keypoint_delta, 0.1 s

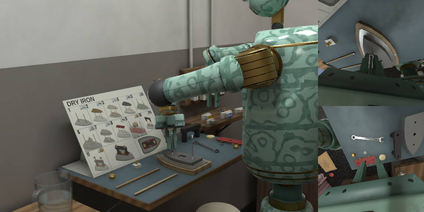R 226 343 1641, 0 100 -1, -75 1 67, 28. L 38 459 1416, 7 92 -38, 99 -1 15, 13. Base. Camera 525, -1 21 98, 100 3 0

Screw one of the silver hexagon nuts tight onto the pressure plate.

R500500500 L501502500494501499504501500 B500500500
